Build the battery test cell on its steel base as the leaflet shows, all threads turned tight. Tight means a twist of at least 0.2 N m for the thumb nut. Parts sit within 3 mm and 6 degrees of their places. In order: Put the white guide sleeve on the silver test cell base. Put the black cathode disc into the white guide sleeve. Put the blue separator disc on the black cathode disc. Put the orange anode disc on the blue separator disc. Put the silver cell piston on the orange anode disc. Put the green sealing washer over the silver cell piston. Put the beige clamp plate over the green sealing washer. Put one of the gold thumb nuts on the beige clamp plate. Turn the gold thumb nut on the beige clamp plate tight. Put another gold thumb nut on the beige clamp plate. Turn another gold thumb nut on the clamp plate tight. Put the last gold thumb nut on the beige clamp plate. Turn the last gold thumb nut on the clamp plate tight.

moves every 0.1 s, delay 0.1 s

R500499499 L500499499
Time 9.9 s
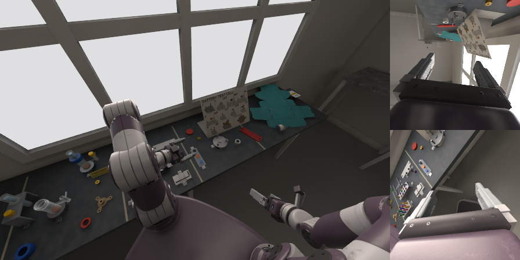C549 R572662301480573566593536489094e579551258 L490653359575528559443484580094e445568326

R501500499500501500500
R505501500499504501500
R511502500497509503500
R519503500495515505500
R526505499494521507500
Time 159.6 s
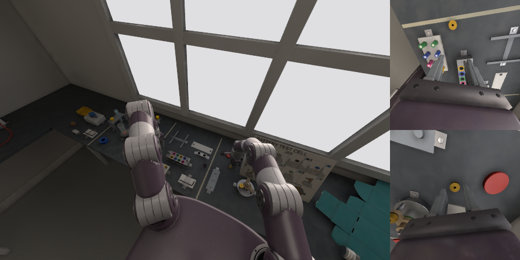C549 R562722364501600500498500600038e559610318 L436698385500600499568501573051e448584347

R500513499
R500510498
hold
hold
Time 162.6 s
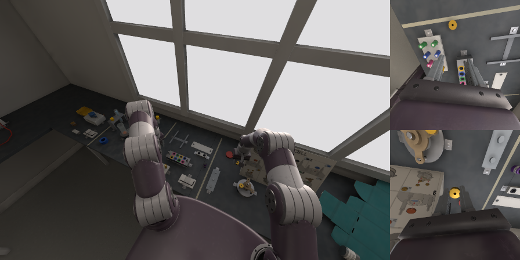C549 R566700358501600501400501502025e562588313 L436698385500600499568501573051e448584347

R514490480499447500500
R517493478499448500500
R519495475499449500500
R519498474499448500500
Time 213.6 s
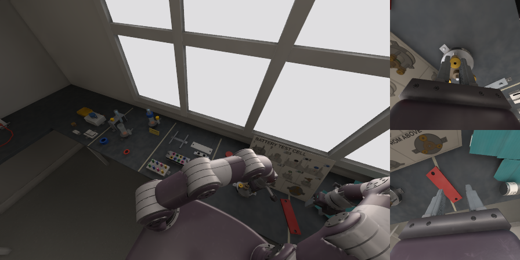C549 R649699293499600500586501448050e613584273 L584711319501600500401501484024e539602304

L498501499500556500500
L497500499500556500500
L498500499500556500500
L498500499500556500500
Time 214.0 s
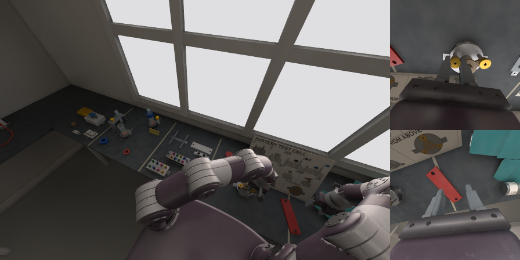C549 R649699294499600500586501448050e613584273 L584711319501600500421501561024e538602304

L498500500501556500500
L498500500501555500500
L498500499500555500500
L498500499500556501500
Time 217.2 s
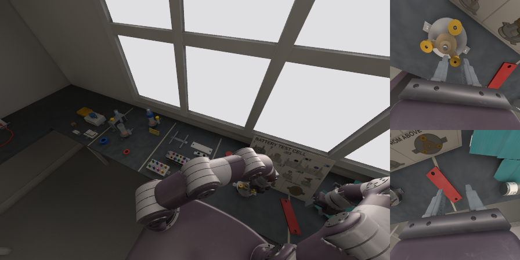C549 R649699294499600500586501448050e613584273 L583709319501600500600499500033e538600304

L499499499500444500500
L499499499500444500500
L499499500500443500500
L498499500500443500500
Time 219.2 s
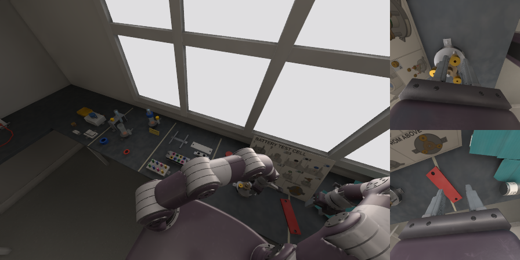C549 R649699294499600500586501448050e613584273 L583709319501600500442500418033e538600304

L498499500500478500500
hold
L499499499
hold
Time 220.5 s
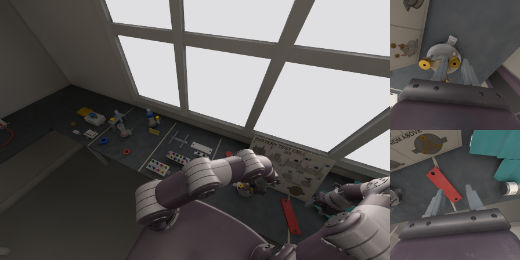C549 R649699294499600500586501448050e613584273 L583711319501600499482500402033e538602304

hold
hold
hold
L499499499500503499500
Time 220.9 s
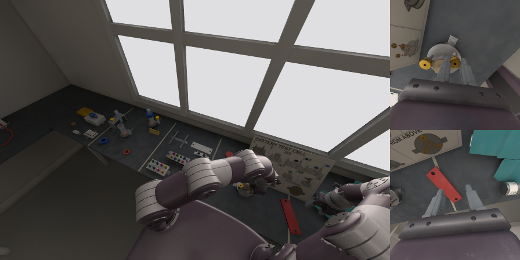C549 R649699293499600500586501448050e613584273 L584711319501600500482500402024e539603304

L499499499500522499500
L499499499500542500500
L499499499500553500500
L499499499500554500500
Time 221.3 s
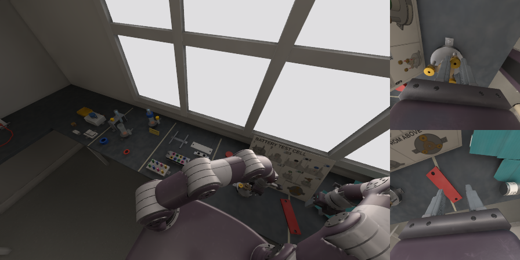C549 R649699293499600500586501448050e613584273 L584711319501600500445501417024e539602304

L499499499500555500500
L499499499500555500500
L499499499500555500500
L499499499500555500500
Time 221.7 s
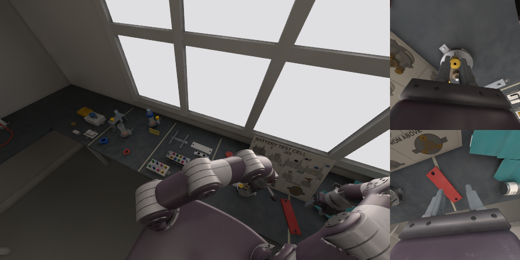C549 R649699293499600500586501448050e613584273 L584711319501600500402501481024e539602303

L499499499500555500500
L499499499500554500500
L499499499500555500500
L499499499500555500500
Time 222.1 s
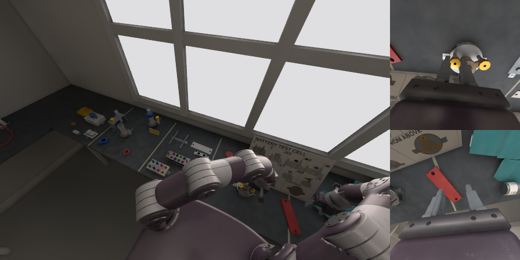C549 R649699293499600500586501448050e613584273 L584711319501600500418501557024e539602303

L499499499500555500500
L499499499500555500500
L499499499500554500500
L499499499500554500500
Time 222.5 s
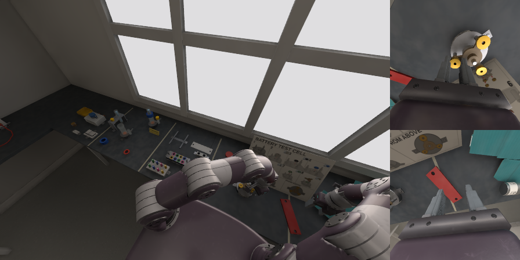C549 R649699293499600500586501448050e613584273 L584711319501600500484500599024e539602304

L499499499500555500500
L499499499500555500500
L499499499500555500500
L499499499500555500500
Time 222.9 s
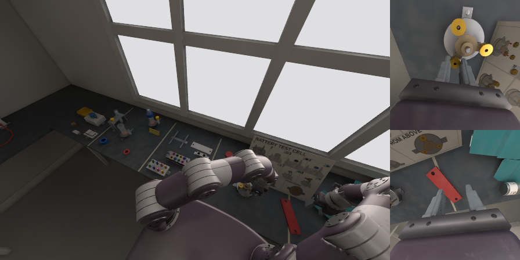C549 R649699293499600500586501448050e613584273 L584711319501600500559499580024e539603304

L499499499500555500500
L499499499500554500500
L499498499500555500500
L499498499500555500500
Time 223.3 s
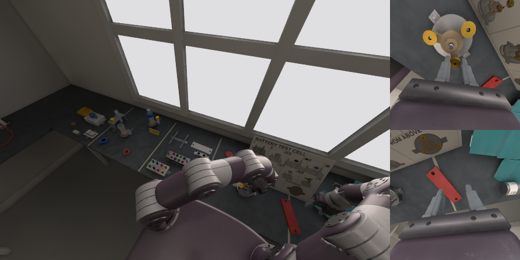C549 R649699293499600500586501448050e613584273 L584711319501600500599499514024e539603304

L499498499500555500500
L499498499500555500500
L499498499500555500500
L499498499500551500500
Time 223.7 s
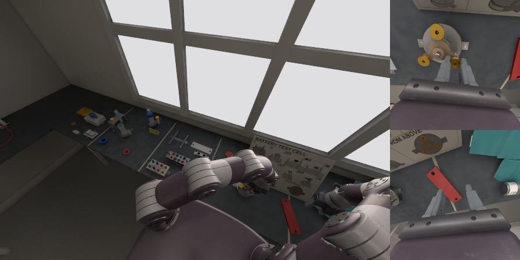C549 R649699293499600500586501448050e613584273 L584711319501600500579500438024e539603303

L499498499500533500500
hold
hold
hold
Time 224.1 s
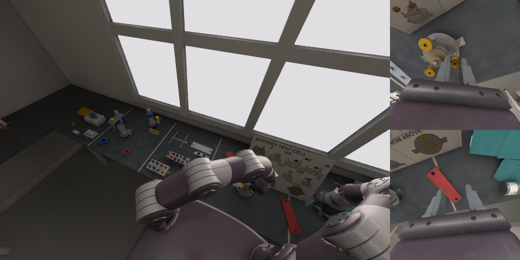C549 R649699293499600500586501448050e613584273 L584711319501600500549500413024e539603303

L499498499500500499510
L499498499500500499504
hold
hold
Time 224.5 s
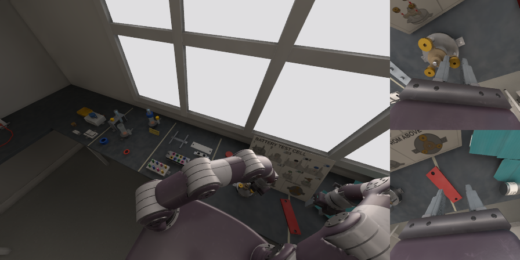C549 R649699293499600500586501448050e613584273 L584711319501600500549500413028e538602304

L498497500500495500500
L498493500500488500500
L498492500500475500504
L498495500500459500500
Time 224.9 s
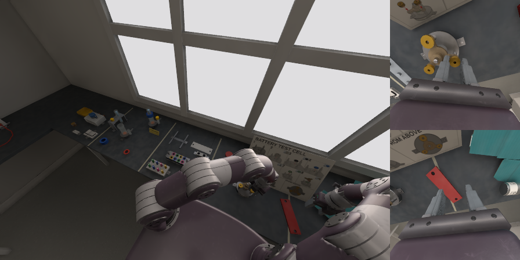C549 R649699293499600500586501448050e613584273 L584709319501600500559499420028e538601304

L498498499500448500500
L498500499499445500500
L498500499499444500500
L499499500500444500500
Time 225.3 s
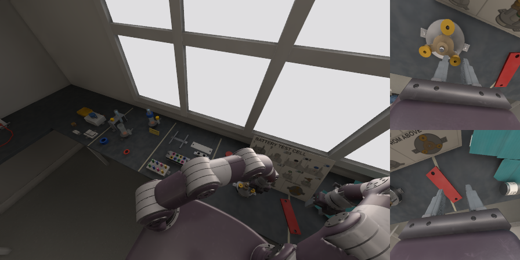C549 R649699294499600500586501448050e613584273 L583709319501600500598499481032e538600304

L499498500500444500500
L499499499500444500500
L498499499500444501500
L498499499500444501500
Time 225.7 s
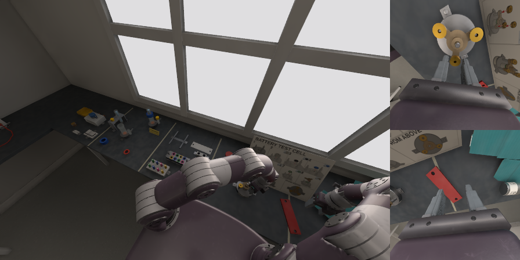C549 R649699294499600500586501448050e613584273 L583709319501600500581499559032e538600304

L499499500500444500500
L499499500500444500500
L498499500500444500500
L498499499500444500500
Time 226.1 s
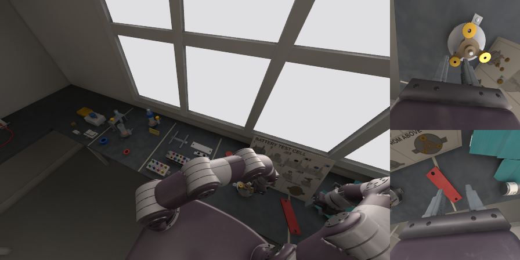C549 R649699294499600500586501448050e613584273 L583709319501600500513500599032e538601304

L499499499500444500500
L499499499500444500500
L499499500500444500500
L498499500500444500500
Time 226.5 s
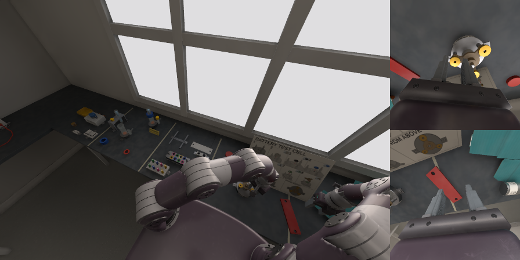C549 R649699294499600500586501448050e613584273 L583709319501600500437500577032e538601304

L498499500500444500500
L499499499500444500500
L499499499500444500500
L499499499500445500500
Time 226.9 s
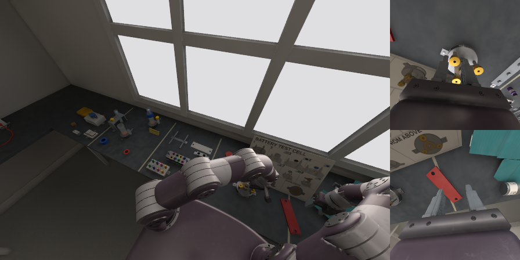C549 R649699294499600500586501448050e613584273 L583709319500600500400500507032e538601304

L498499500500444500500
L498499500501444500500
L499499499501444500500
L499499499500444499500
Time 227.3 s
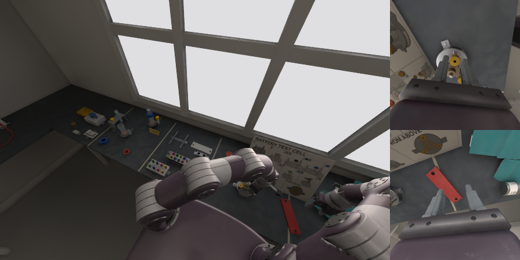C549 R649699293499600500586501448050e613584273 L583709319500600500426500432032e538601304

L499501499500452499500
L498505500500466500500
L498507500500481500500
L499504500500492500500
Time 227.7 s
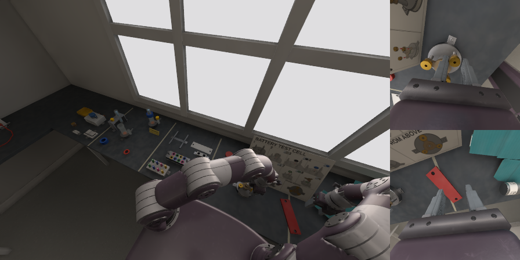C549 R649699294499600500586501448050e613584273 L583711319501600500479500402032e538602304

hold
hold
L498499499500501500484
hold
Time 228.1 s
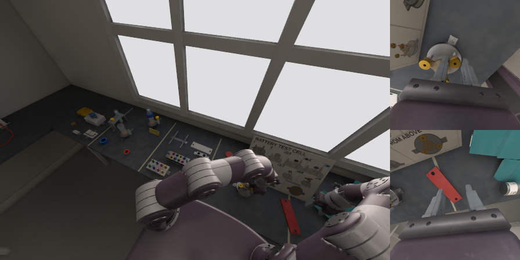C549 R649699293499600500586501448050e613584273 L583711319501600500482500402030e538603304

hold
hold
L498499499500512500500
L498499499500533500500
L498499499500549500500
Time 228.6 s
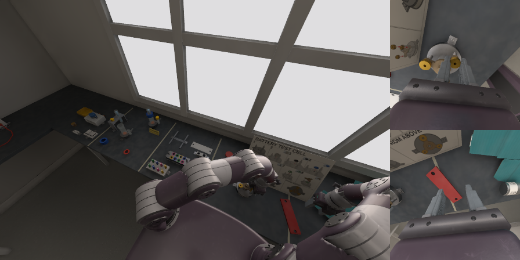C549 R649699293499600500586501448050e613584273 L583711319501600500476500403025e538603304

L498499499500554499500
L498499499500554499500
L498499499500554500500
L498499499500555500500
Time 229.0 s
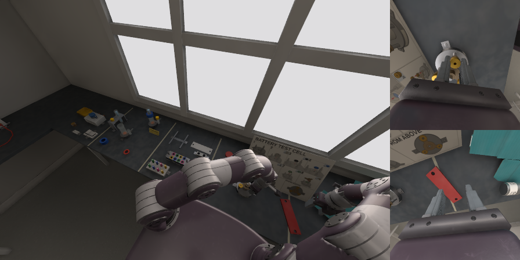C549 R649699293499600500586501448050e613584273 L583711319501600500417501445025e538602304

L498499499500555500500
L498499499500555500500
L498498499500555500500
L498498499500555500500
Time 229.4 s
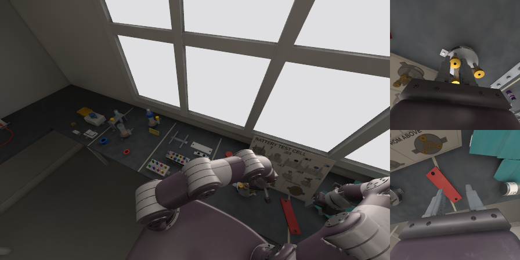C549 R649699293499600500586501448050e613584273 L583711319501600500402501522025e538603304

L498498499500555500500
L498498499500555500500
L497498499500555500500
L497498499500555500500
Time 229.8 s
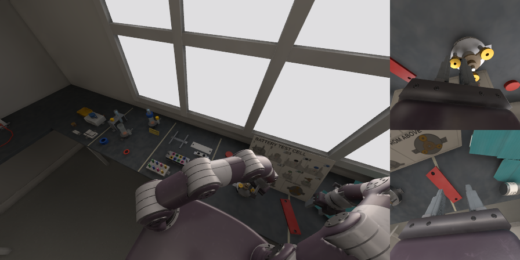C549 R649699293499600500586501448050e613584273 L583712319501600500448500585025e538603304

L497498499500555500500
L497498499500555500500
L497498499500555500500
L497498499500555500500
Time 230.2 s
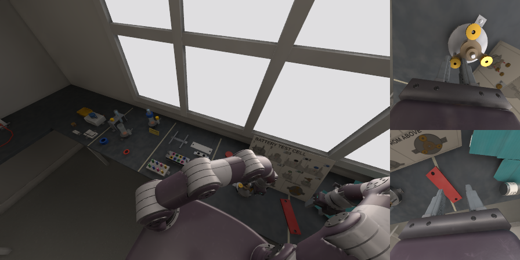C549 R649699293499600500586501448050e613584273 L583712319501600500525500597025e538603304

L497498500500555500500
L497498500500555500500
L497498500500555500500
L498498500500555500500
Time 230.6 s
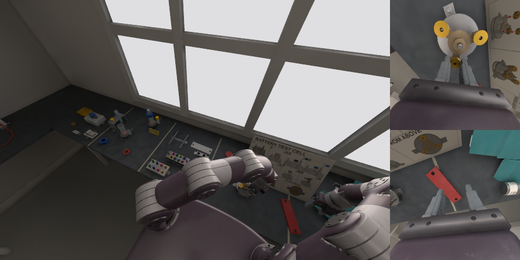C549 R649699293499600500586501448050e613584273 L583712319501600500587499550025e538603304

L498498500500554500500
L498498500500554500500
L498498500500555500500
L498498500500555500500
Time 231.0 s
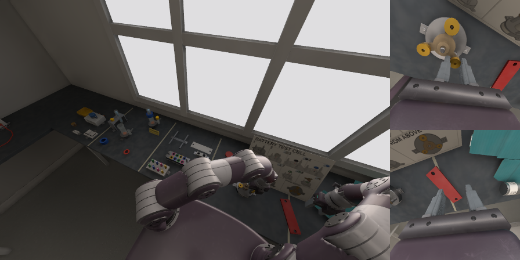C549 R649699294499600500586501448050e613584273 L583712319501600500596499473025e538603304

L498498500500555500500
L498498500500543499500
L498498500500522499500
hold
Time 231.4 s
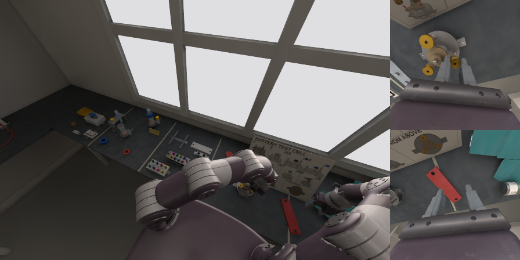C549 R649699294499600500586501448050e613584273 L583712319501600500553499415025e538603304

hold
L498498500500500500510
L498498500500500500504
L499497500500498500500
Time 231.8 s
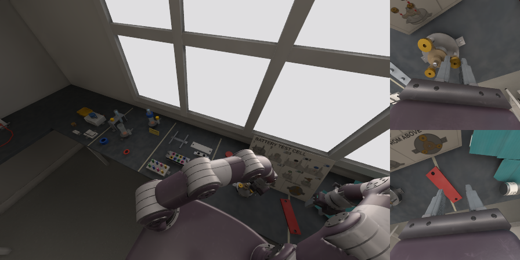C549 R649699294499600500586501448050e613584273 L583712319501600500547499412034e538603304

L499495499500491500500
L499492499500482500504
L499493499500467500500
L499497500500453500500
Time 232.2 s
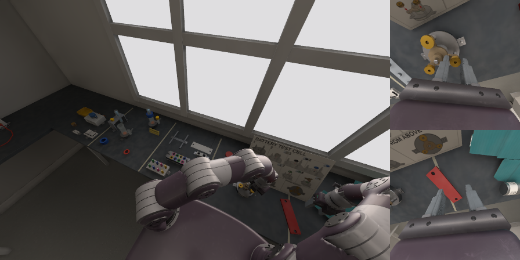C549 R649699293499600500586501448050e613584273 L583710319501600500558499419033e538601304

L498499500500445500500
L498499500500444500500
L499499499500444500500
L499499499500444500500
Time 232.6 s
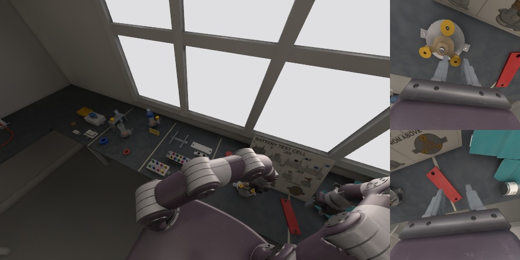C549 R649699294499600500586501448050e613584273 L583709319501600500598499480033e538601304

L499499499500443500500
L498499499500443500500
L498499499500444500500
L499499500500444500500
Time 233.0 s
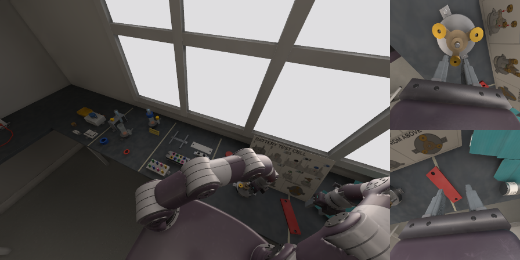C549 R649699294499600500586501448050e613584273 L583709319501600500582499558033e538601304

L499499500500444500500
L499499500500444500500
L498499499500444500500
L498499499500444500500
